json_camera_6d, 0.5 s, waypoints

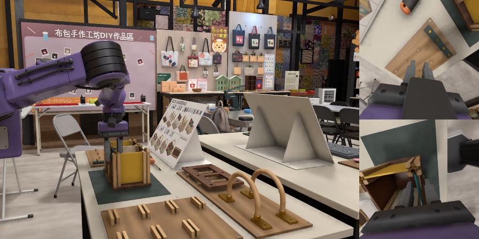R -227 130 1033, 0 99 13, -93 5 -36, 30. L -299 58 1373, 0 99 13, -55 11 -82, 22. Base. Camera 363, 0 -99 -14
{"right": {"position": [-0.227, 0.130, 1.033], "rotation": [0.364, 0.117, -0.924, -0.931, 0.047, -0.361], "gripper": 0.030}, "left": {"position": [-0.299, 0.058, 1.373], "rotation": [0.833, 0.074, -0.549, -0.554, 0.112, -0.825], "gripper": 0.022}, "base": [0.000, 0.000, 0.000]}

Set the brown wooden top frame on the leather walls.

{"right": {"position": [-0.219, 0.084, 1.028], "rotation": [0.357, 0.129, -0.925, -0.934, 0.042, -0.354], "gripper": 0.030}, "left": {"position": [-0.299, 0.058, 1.372], "rotation": [0.833, 0.074, -0.549, -0.554, 0.113, -0.825], "gripper": 0.022}, "base": [0.001, 0.000, 0.001]}
